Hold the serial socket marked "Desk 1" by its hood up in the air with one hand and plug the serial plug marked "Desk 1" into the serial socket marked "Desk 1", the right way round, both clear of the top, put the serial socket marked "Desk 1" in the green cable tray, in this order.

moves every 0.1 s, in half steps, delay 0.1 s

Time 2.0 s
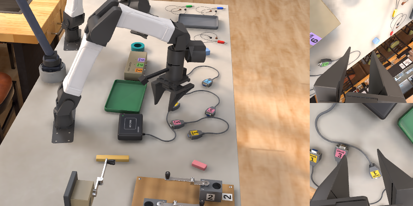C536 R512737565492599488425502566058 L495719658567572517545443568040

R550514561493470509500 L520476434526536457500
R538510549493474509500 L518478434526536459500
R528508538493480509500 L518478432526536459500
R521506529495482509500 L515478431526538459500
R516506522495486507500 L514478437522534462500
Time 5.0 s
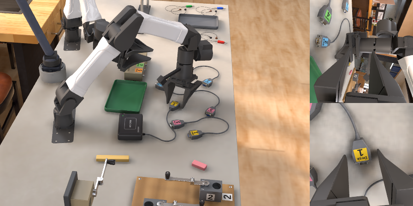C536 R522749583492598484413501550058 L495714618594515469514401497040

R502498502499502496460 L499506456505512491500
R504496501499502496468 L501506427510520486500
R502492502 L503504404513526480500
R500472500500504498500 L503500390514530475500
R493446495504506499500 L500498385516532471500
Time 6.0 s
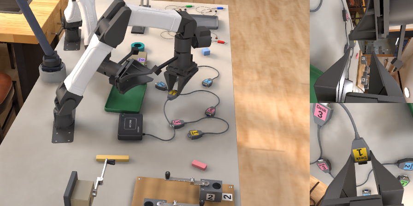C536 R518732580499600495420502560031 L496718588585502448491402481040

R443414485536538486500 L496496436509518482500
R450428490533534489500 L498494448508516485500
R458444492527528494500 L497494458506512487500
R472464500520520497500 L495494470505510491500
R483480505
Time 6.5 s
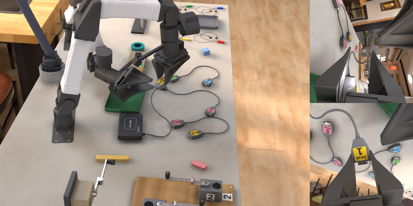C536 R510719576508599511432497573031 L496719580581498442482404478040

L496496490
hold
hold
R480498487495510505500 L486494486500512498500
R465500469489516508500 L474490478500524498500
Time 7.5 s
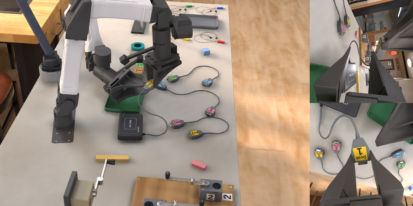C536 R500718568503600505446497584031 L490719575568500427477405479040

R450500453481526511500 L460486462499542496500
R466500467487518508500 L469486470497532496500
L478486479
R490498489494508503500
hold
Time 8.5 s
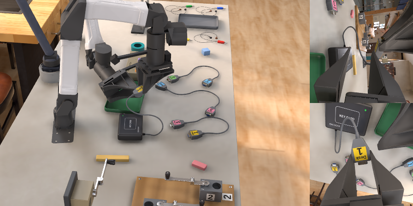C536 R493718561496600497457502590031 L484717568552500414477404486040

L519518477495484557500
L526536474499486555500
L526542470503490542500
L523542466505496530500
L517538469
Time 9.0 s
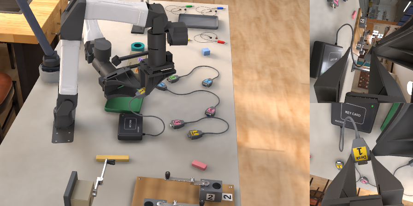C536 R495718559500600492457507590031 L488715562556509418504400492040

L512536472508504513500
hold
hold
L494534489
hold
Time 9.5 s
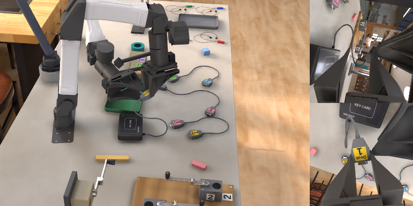C536 R498718556505599487456514589031 L490716559558511419508401493040

L493530491507506509500
L496532488507496517500
L498534484507486529500
L497536478507482541500
L497540478507480547500
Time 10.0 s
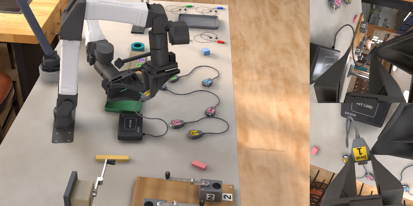C536 R499718555507599485456517588031 L491716557561515422516402494040

L495542479507484547500
L491542479507490541500
hold
L486538486506504523500
L486538488
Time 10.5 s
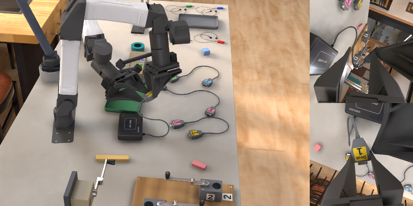C536 R501718555509598483456519588031 L492717555567526430534406497040

hold
L486532490505510507500
L486512502503510493500
L484490517499512480500
L478486528499516468500
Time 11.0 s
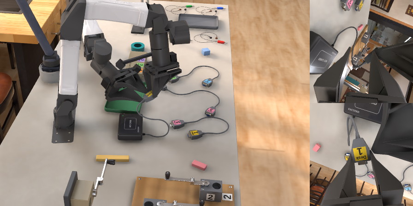C536 R500718555508598485456517588031 L491717556567526431535406498040

L470484531497522458500
L465482536496524452500
L462476540496526446500
L463450538489526441500
L465434534484526438500
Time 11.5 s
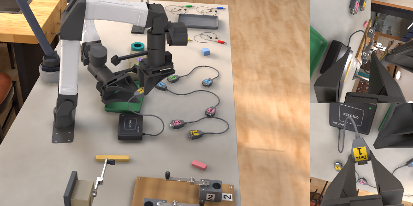C536 R494718560497600495457504590031 L485722566563516424511401489040

L463430520484526438500
L459432509486524437500
L457430497487524441500
L460436492488520449500
L470448493490516461500
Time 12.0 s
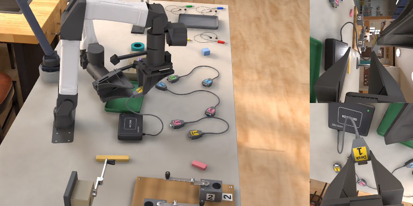C536 R493718560497600495457503590031 L479716568554495416479402493040

hold
hold
hold
L505496479501502494500
L516502463504502497500
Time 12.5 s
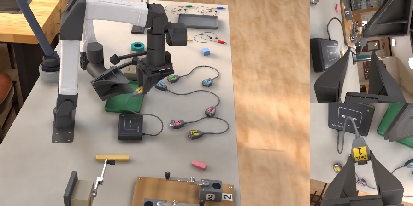C536 R493718560497600495457503590031 L477712568549486414470405498040

L524498446504504497500
L525502441
L524506446506504499500
L519510451
L516514461
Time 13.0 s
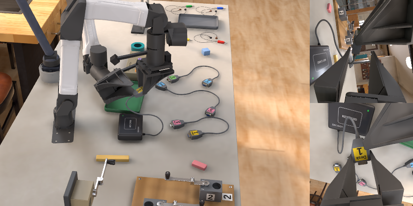C536 R493718560497600495457503590031 L481708559548483414468405501040

L513516470
L509516478
hold
hold
hold
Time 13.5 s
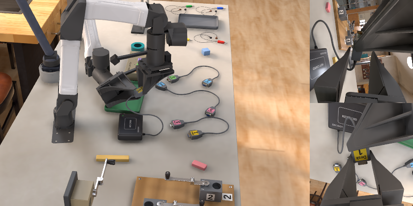C536 R493718560497600495457503590031 L483709555548484414468405500040

L502516498503502504500
L502518500499504506500
L502518500497506507500
L504516501
hold
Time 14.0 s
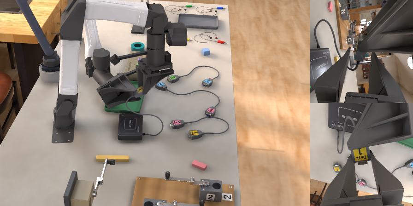C536 R493718560497600495457503590031 L484710555547485413470405500040

hold
hold
hold
L498490500491502497460
L496482503489502494500
L496480503
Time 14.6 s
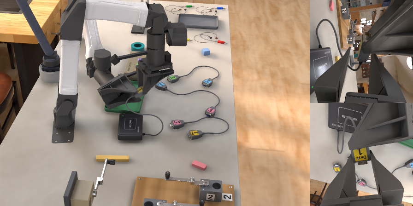C536 R493718560497600495457503590031 L484711555547485413470404500040

L498480502491502493500
L498484502
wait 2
R508494511502500502527 L498486502
R525492518503500504500 L500488502495500497500
R554494522504504501500
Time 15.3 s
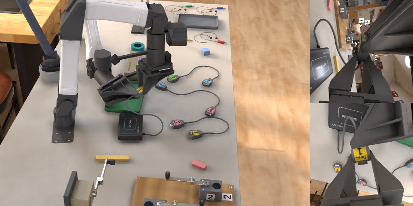C536 R493718561497600495457503590040 L484710555546483413469405503014

R577502516508506497500
R598524495512510488500
R613548472515510477500 L500496500500500498500
R624570450515512469500 L500510502511502506500
R634584440516512463500 L499526504523504517500
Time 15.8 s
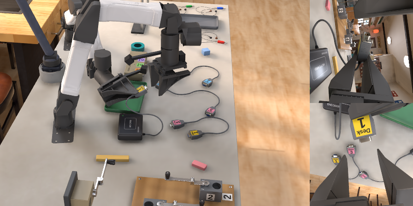C536 R508721560500600499463501593058 L484709555546482413469405503014

R638586436516510459500 L499538504537506527500
R638582436516510457500 L499546504546506533500
R630570441514510457500 L496552501552508536500
R619560449512508460500 L494560501557508540500
R603548461511506466500 L493568505561508541500
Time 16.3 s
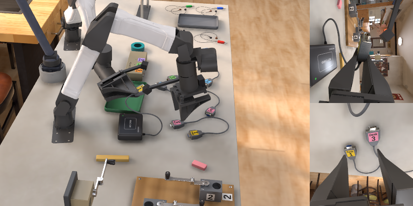C536 R528736547519598506473500596058 L484711556545503411481403488014

R582536471509504470500 L489574508561508541500
R560522484507502479500 L488584514563508543500
L485596521565508542500
R524504500 L484594525565508542500
L482588527563508543500
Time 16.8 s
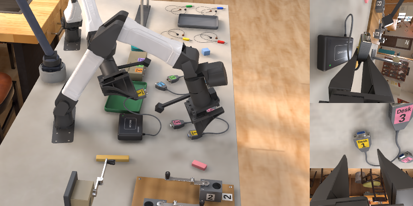C536 R539741541531595508476500597058 L484717555538533414497407463014

L482580527559506539500
L480578529552506534500
L481568531543504526500
hold
hold
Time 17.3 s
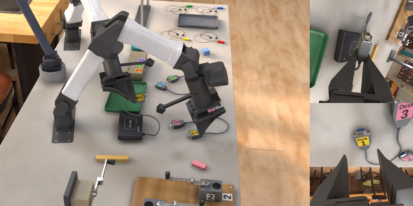C536 R540741542533594508476500597058 L483724556527560425510421440014

L490526516511500508500
hold
hold
hold
R495508505500500500500
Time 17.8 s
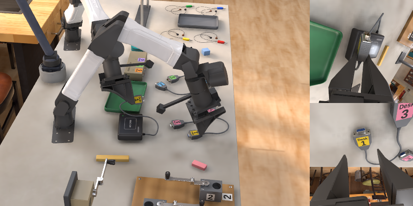C536 R540741542533594508476500597058 L481728559524567430513426434014

R487514510500504500500
R481522509
R485522508
R496524503500504498500
R504528501
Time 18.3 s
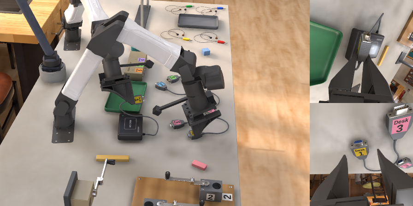C536 R536745543530595509477499597058 L481728559524567430513426434014

R510524498
R508522499
R508516499
hold
hold
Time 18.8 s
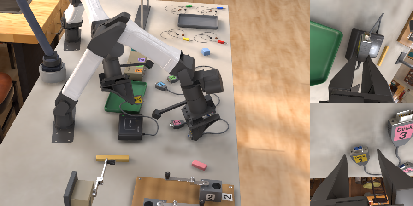C536 R536749543531595509477499597058 L481728559524567430513426434014

hold
R501504494500502500460
R499504492500502502460
R499504492500502502460
R497500496500500502469
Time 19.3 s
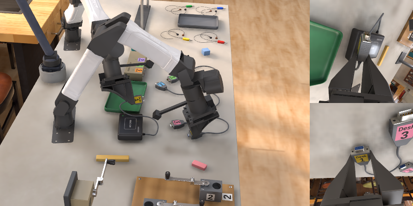C536 R537749543532594508477499597031 L481728559524567430513426434014

R494478501
R485456504504500501500
R457444507513498504500
R422442508523498506500
R387456514536496511500
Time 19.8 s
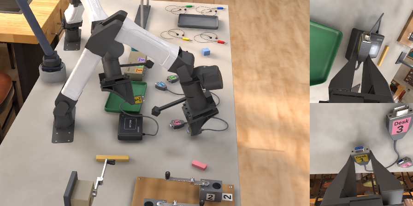C536 R534742542533594511478496598031 L481728559524567430513426434014

R362470522545496513500
R355476533551494514500
R363476542554494512500
R385474553558494509500
R411474567560494509500 L496504501
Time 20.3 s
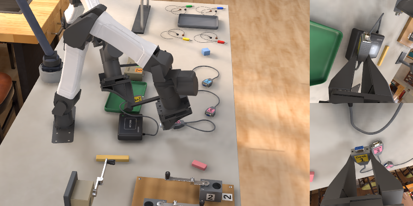C536 R509738544526590534481471594031 L481728559524567430513426434014

R447474587560496511500 L493490493496500501500
R480474604560498511500 L490476487490502500500
R506474614560500509500 L490472485488502500500
R520474616560502509500 L488472486
R522474612558504509500 L488474486488502502500
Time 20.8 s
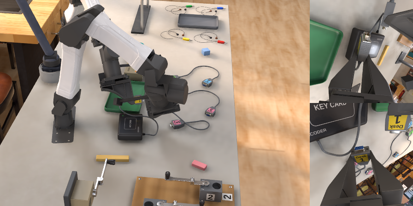C536 R504736558520578559481444581031 L480728558524566429513426434014

R514474601556506507500 L488480488
R495474574545504505500 L491484491
R477476544 L493486493492500501500
R477478522
L497488494494500501500
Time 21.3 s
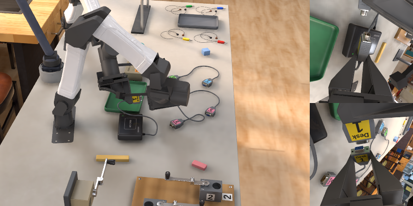C536 R503733572518562576485425564031 L479726557523565427513424436014

R493488505
R497492505506500499500 L499486494
hold
hold
hold
L505504505501498506500
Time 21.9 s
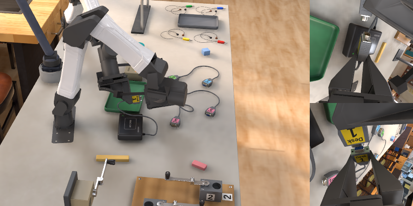C536 R502732572518560578486423563031 L479726557523564427513424437014

L510518515504496512500
L513524516506494515500
L513528516506494515500
L506526513
hold
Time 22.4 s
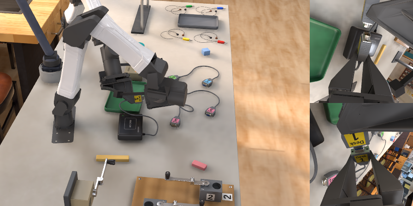C536 R502732572518560578486423563031 L481728559522566428518425436014

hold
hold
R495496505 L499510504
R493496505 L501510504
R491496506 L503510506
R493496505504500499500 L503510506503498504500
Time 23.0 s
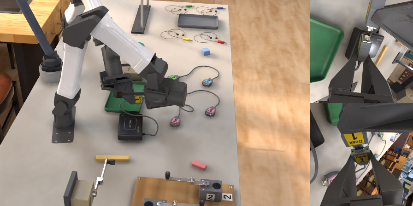C536 R501732572518560578486423563031 L482728560522567429519426436014

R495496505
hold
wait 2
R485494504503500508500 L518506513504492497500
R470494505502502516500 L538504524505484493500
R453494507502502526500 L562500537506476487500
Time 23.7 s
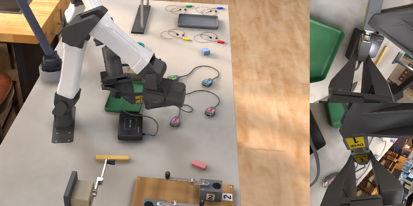C536 R500732572518560578486423562031 L482729560522567429520426436014

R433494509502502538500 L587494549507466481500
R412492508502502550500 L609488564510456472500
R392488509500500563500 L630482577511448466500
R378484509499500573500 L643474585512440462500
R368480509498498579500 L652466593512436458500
